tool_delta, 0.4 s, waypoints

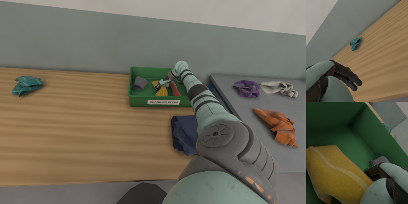R 115 529 631, 0 100 3, -100 0 -7, 42, tips 13 13 104, 17 68 106, 3 67 106. L -418 386 7, -10 99 14, 55 17 -82, 34, tips 13 -16 104, 17 -62 105, 3 -63 105. Base. Head -44 40. Camera 550, 7 72 69, 99 -10 0

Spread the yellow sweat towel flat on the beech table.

R500500500500500500487t500505500i500491500m500491499 L500500500500500500501t501500499i500500500m500500500 B500500500
